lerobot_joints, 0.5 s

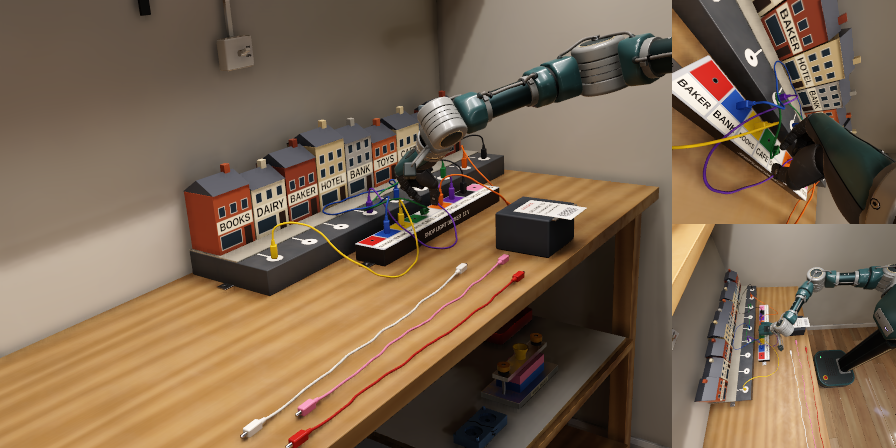R joints 80 18 -96 73 37 -84 58, 676 -84 88, -2 -48 -88, 100 -5 0, 12, tips 15 27 124, 15 66 125, 7 44 74, -10 40 66, -21 40 59. Torso joints 693. Base. Camera -160 1148 550, 62 -71 -32, -77 -64 -8
{"j1.pos": 80.0, "j2.pos": 17.6, "j3.pos": -96.4, "j4.pos": 73.5, "j5.pos": 37.1, "j6.pos": -83.6, "j7.pos": 57.9, "grip.pos": 13, "thumb_x.pos": 14.9, "thumb_y.pos": 27.2, "thumb_z.pos": 124.1, "index_x.pos": 15.4, "index_y.pos": 65.8, "index_z.pos": 125.1, "middle_x.pos": 6.5, "middle_y.pos": 43.5, "middle_z.pos": 74.5, "ring_x.pos": -9.9, "ring_y.pos": 40.5, "ring_z.pos": 65.9, "little_x.pos": -21.3, "little_y.pos": 39.6, "little_z.pos": 59.1, "t1.pos": 693.3, "forward.pos": 0.0, "left.pos": 0.0, "turn_left.pos": 0.0}

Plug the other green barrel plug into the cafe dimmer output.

{"j1.pos": 81.7, "j2.pos": 15.7, "j3.pos": -99.3, "j4.pos": 72.8, "j5.pos": 37.3, "j6.pos": -86.3, "j7.pos": 56.7, "grip.pos": 13, "thumb_x.pos": 15.1, "thumb_y.pos": 26.9, "thumb_z.pos": 123.9, "index_x.pos": 15.2, "index_y.pos": 66.1, "index_z.pos": 125.1, "middle_x.pos": 6.5, "middle_y.pos": 43.5, "middle_z.pos": 74.5, "ring_x.pos": -9.9, "ring_y.pos": 40.6, "ring_z.pos": 65.2, "little_x.pos": -21.1, "little_y.pos": 39.6, "little_z.pos": 59.1, "t1.pos": 692.0, "forward.pos": 0.0, "left.pos": 0.0, "turn_left.pos": 0.0}
